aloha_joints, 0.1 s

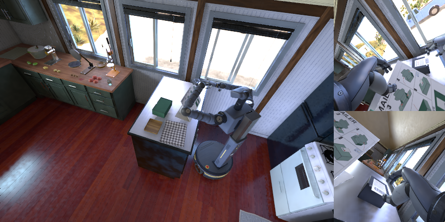R joints 81 55 -82 107 42 -13 44, 629 -103 124, 53 47 -71, 53 47 71, 37, tips 15 21 124, 23 73 126, 7 73 126, -10 40 66, -22 39 60. L joints 124 59 -84 117 80 -66 46, 521 177 311, 40 -14 -91, -85 31 -42, 42, tips 15 -18 124, 24 -75 125, 6 -75 125, -10 -41 66, -21 -39 60. Torso joints 616. Base. Camera -505 1144 1327, 59 -35 -73, -47 -88 4
[2.160, 1.036, -1.461, 2.033, 1.399, -1.160, 0.795, 0.43, 0.015, -0.018, 0.124, 0.024, -0.075, 0.125, 0.006, -0.075, 0.125, -0.010, -0.041, 0.066, -0.021, -0.039, 0.060, 1.414, 0.967, -1.438, 1.869, 0.725, -0.235, 0.770, 0.38, 0.015, 0.021, 0.124, 0.023, 0.073, 0.126, 0.007, 0.073, 0.126, -0.010, 0.040, 0.066, -0.022, 0.039, 0.060, 0.616, 0.000, 0.000, 0.000]

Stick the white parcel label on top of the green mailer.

[2.161, 1.036, -1.460, 2.034, 1.400, -1.160, 0.795, 0.44, 0.015, -0.018, 0.125, 0.024, -0.075, 0.125, 0.006, -0.075, 0.125, -0.010, -0.041, 0.066, -0.021, -0.039, 0.060, 1.401, 0.944, -1.433, 1.847, 0.714, -0.230, 0.768, 0.38, 0.015, 0.021, 0.125, 0.023, 0.073, 0.126, 0.006, 0.072, 0.126, -0.010, 0.041, 0.067, -0.021, 0.039, 0.060, 0.616, 0.000, 0.000, 0.000]
